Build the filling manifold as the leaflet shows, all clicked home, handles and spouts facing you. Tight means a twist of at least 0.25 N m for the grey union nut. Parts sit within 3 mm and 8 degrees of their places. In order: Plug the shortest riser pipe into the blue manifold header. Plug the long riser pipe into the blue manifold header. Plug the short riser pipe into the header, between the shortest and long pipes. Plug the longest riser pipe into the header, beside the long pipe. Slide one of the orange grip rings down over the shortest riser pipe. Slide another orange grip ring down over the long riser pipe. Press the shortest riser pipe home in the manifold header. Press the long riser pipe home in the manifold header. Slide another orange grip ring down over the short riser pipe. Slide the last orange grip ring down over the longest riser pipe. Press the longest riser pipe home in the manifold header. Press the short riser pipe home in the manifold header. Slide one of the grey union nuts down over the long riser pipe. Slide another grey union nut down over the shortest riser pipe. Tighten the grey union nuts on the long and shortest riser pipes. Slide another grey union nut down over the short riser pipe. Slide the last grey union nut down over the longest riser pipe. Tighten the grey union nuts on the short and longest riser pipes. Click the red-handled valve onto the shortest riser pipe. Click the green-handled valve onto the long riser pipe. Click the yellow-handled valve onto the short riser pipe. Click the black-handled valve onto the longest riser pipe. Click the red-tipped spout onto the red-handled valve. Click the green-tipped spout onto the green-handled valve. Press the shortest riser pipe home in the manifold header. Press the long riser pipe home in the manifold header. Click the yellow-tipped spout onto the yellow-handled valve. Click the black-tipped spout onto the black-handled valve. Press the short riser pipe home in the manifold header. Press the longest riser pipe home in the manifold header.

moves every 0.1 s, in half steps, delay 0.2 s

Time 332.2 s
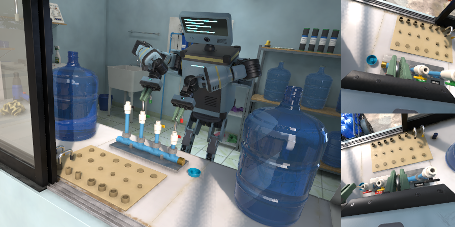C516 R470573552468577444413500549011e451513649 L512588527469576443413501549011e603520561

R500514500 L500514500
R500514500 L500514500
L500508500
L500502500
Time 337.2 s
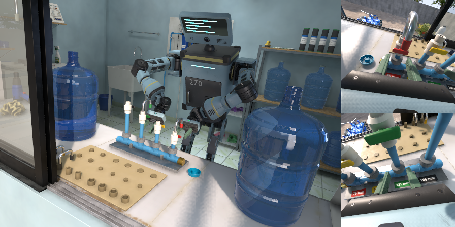C516 R476619562459557429413500550044e452543645 L521612542453526416413500549044e603549561

R500500500 L488530481488502508500e492540515
L492520484e496524511
L495508491e501512506
hold
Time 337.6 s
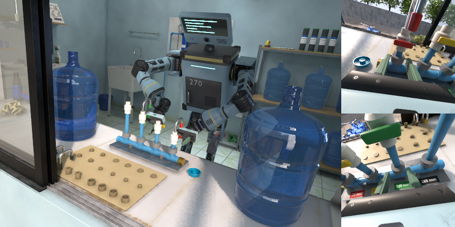C516 R475620562459557428413500549044e452544645 L519620538451512414413499549044e602563565

L500504500
hold
hold
hold
R497500495 L497500495
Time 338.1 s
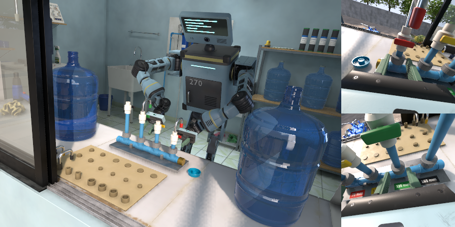C516 R475620562459557429413500549044e453544645 L518621537451512414413499549044e602564566

R495500489 L495500489
R490502480 L488500481497498499500
R485502474501502497500 L483500475
R483500471 L480500474498498501500
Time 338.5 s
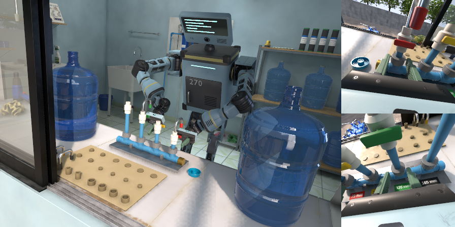C516 R474620560459557429413500549044e453544644 L517621536451512413413500549044e602564566

R485500470 L482498473
R489502479e509498491 L487500479e486496503
R492500488 L493500486497500499500
R497498495
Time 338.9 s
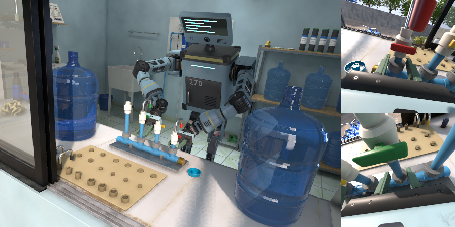C516 R471621553459558429414501550044e454545643 L513620530452510413412500548044e599565567

hold
L498498501
R500500500500500500460 L500498500500500500460
R500500500500500500460 L500500500500500500460
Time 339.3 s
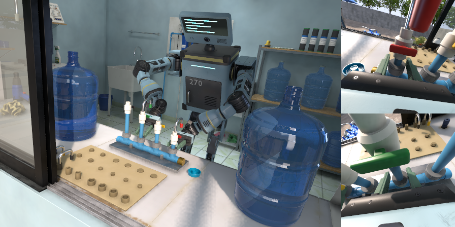C516 R470620552459558429413501550044e455544642 L513621529452509413412501548044e597565567

R500502500500500500460 L500502500500500500460
L500500500501500502471
R500500500 L500500500
R500500500500500500460
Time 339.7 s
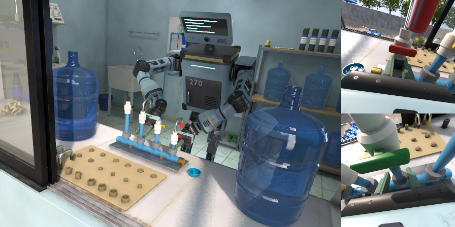C516 R470621552459558429413501550044e455544642 L512620529452509413412501548020e597565567

R500500500500502500473
R500500500
hold
hold
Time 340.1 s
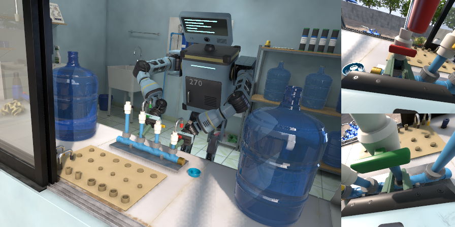C516 R470621552459558429414501551020e455544642 L512620529452509413412500548020e597565567

R500498500500498500500 L500498500501500497500
R500496500502496499500 L500496500503500496500
R502494499503496501500 L499494498504500498500
R502496499 L499496498
L500498500502500499500
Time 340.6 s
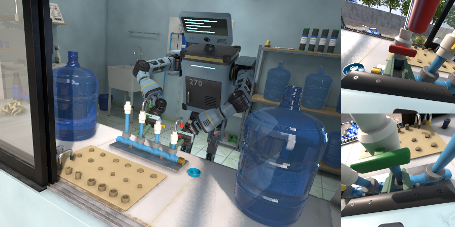C516 R470620552460558429413500549020e455544643 L512620529452511413412501548020e598564567

R500500500 L502502499
R500508500 L502510499
R500516500 L502516499
R500516500 L501518502
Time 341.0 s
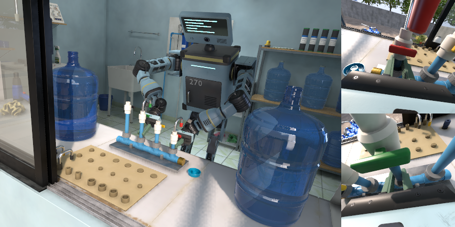C516 R470620552460558429413500549020e455543642 L512620529452513413412501548020e598563567

R498522501 L503522501
R498524501504498498500 L502524499
R498528501 L502526499506500495500
hold
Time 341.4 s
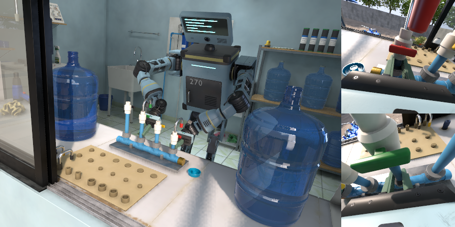C516 R470620552460557428413500549020e455545643 L512620529452510413412501548020e597565568

hold
hold
R498520501 L502520499
R500514500 L502514499
R500510500504500498500e501494497 L502508499505500497500
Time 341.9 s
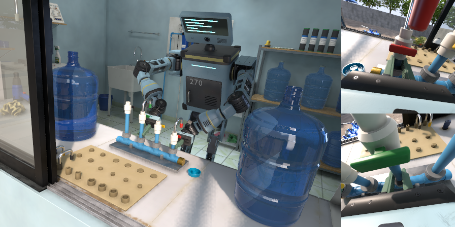C516 R470621552460557428413500548020e455545643 L512621529452510413412501548020e597565568

R500506500502500499524 L502504499504500498524
R500504500 Le498490496
hold
hold
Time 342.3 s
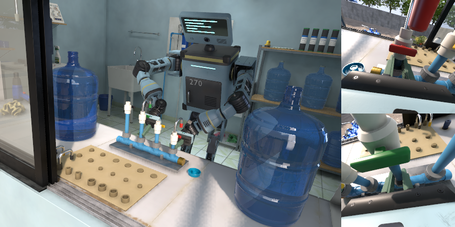C516 R470621553460558429412500548026e455544642 L512621529453511413412501548020e598565567

L501502502
R505502506 L505502509
R511502517 L511502517
R518500531 L520500530
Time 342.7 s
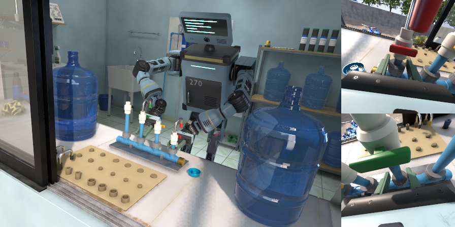C516 R470621552460558429412500548044e455544642 L512621529452512413412501548044e597564567

R523498545e488494511 L527498545
R527492558e483488515 L534488550502502499500e522490491
R525484566502500499500e478484522 L544476547503500496500e531480486
R505476572504500498500e468476534 L553460529506500495500e547466478
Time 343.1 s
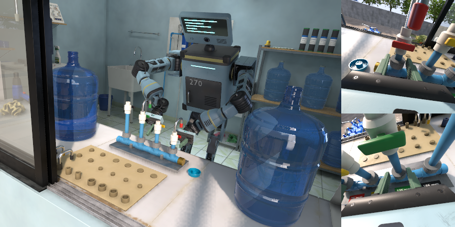C516 R474620559460558429412500548044e453544644 L516620535453513413412501548044e601564566

R483474576507500496500e457470549 L561454509512500494500e564450472
R459472574509502495500e444476571 L565446487516500492500e578434472
R440472573509502495500e441484591 L570440474520500490500e589426477
R433474572511500495500e444476598 L571440468520500490500e597422487
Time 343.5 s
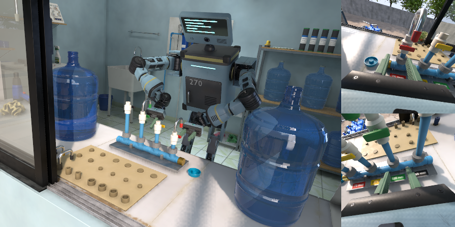C516 R475615575462560430412500548044e446538652 L528612542453519414413501548044e611556561

R433470572511500495500e451476608 L571438468519500488500e597422498
R434470574511500495500e460484615 L571440468521500487500e598426508
R435472571511500495500e469480612 L570440471521500489500e599430519
R440474567511500495500e479488609 L570440471520500490500e602448529
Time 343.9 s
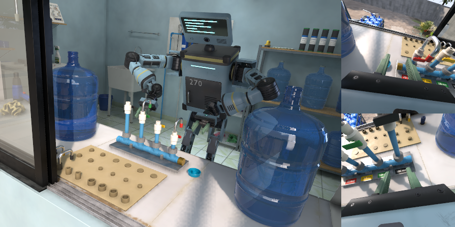C516 R462608591464567435413500549044e433533674 L544599535455535418413502549044e632540558

R444476562509502495500e488498605 L572440470520500490500e602462538
R458484546507502496500 L572442470521500489500
R472488530 L571438468521500489500
R487496513502500499500 L570442471520500490500
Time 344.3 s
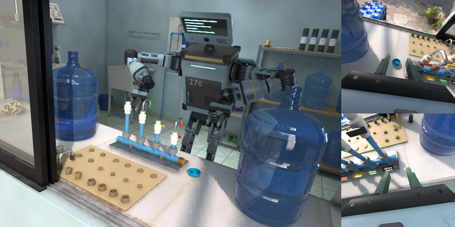C516 R448602606466573440413500549044e428531698 L560586529459552425413502549044e654528564

L570440471520500490500
L567442473520500490500
L560450476519500493500
L546462481514500493500
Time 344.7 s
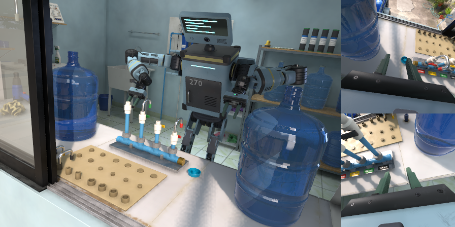C516 R444600610467574441413500549044e428531705 L576572522464566434413501549044e671522575

L529476487509500495500e512492510
L512490494505500497500e502492504
Le499496498
hold
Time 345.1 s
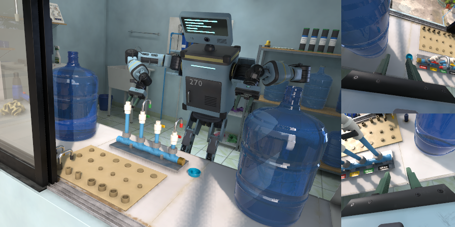C516 R445600610467574442413500549044e428531705 L587563518467574442413500550044e677520580

L500500500
hold
hold
B502499497
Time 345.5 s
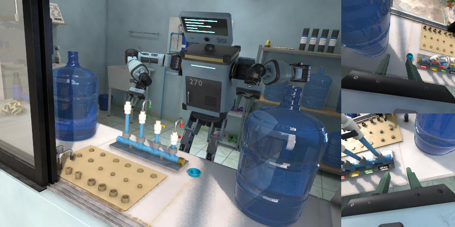C516 R445600610467574442413500549044e428530705 L587563517467575442413500549044e677520580

B508496489
B516491478
B524487466
B531482455
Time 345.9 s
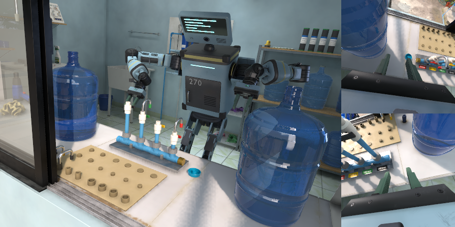C516 R441600612466574442414500551044e427530706 L582562516466575443414500551044e674520577

B537478445
B542475438
B546472431
B548470427
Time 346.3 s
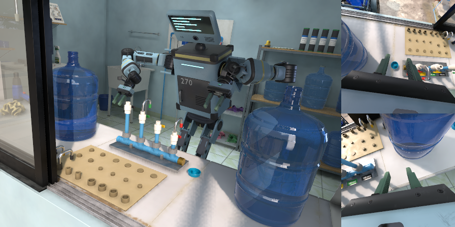C516 R418600623457574448422500563044e419530717 L542563508458575449423500564044e646520557

B549469426
B550469425
B550470425
B548471428
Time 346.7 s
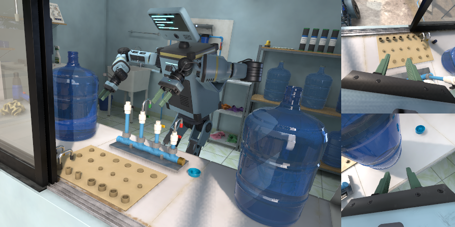C516 R386600648447574459439500579044e408530739 L481563507448575459439500579044e595520533

B544473434
B539477442
B533480450
B527484460
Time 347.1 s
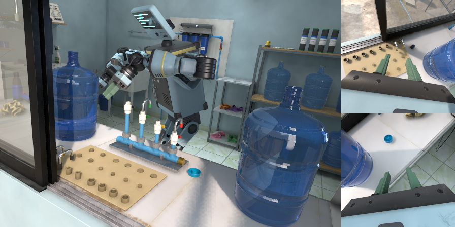C516 R361601678440574471457500590044e403530762 L424563520440575472457500590044e539520520

B520489471
L504498500 B512494482
hold
hold
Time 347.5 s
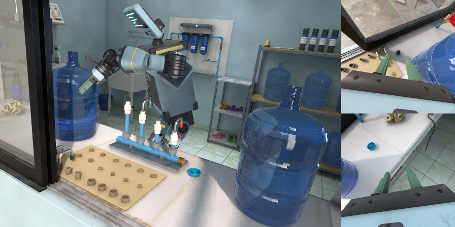C516 R351601695437574478467500594044e402530776 L396563531438575478468500595044e506520518

hold
hold
hold
hold
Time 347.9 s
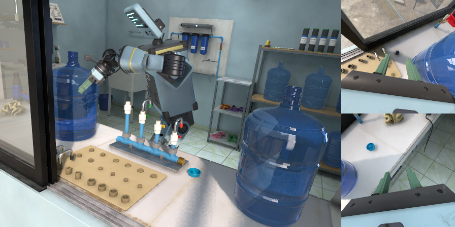C516 R352600696436574479468500595044e403530777 L396562532437575479468500595044e504520518

hold
L501502498500500500492
L495512492500496500500
L489526483500488500500
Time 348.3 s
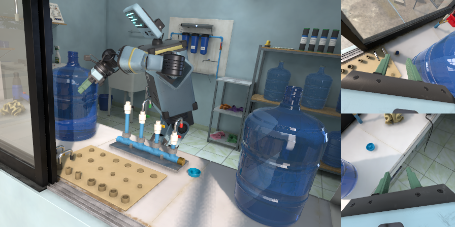C516 R351600696437574479468500595044e403530777 L396563532437575479468500595044e504520518

L481546471500480500500
L475562458500472500500
L472574451500468500500
L469578447500466500500
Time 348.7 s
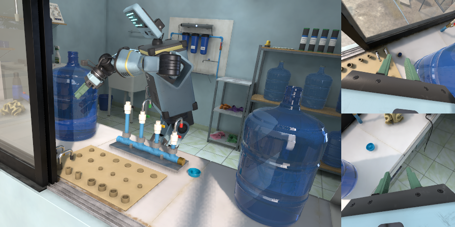C516 R351600696437574479468500595044e403530777 L392570527440575472458500591036e500520518

L469580447500466500500e432508510
L469578447500466500500
L471578446500466500500
L471580448499466502500
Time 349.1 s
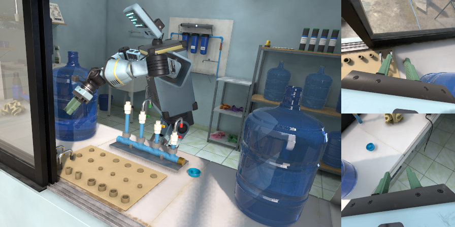C516 R351600696437574479468500595044e403530777 L385588515449575458436500577036e487522520

L471578448499466502500
L473574453500468500500e429534528
L480568464498476499500e440532528
L486556475498484499500e457532522
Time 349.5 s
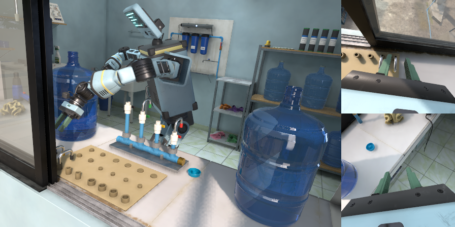C516 R351600696437574479468500595044e403530777 L379605504461575446419500558036e472529524

L494538487500490500500e475524514
L499522497
L498506499
L500504500
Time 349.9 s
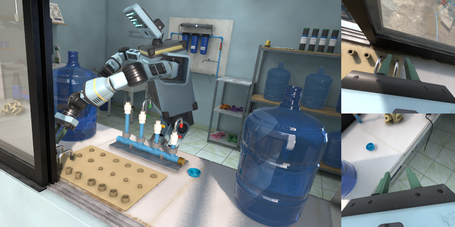C516 R351600696437574479468500595044e403531777 L376616500468574442413500549036e462536529

hold
hold
hold
L496510494
L492524488
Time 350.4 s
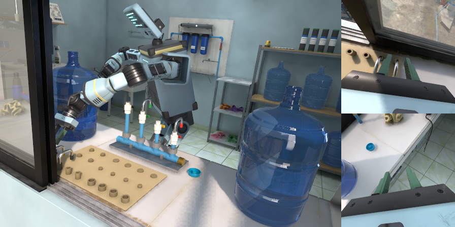C516 R351600696437574479468500595044e403530777 L376617500467574442413500549036e461537529

L488536482
L487544478
L491546486
L496542494
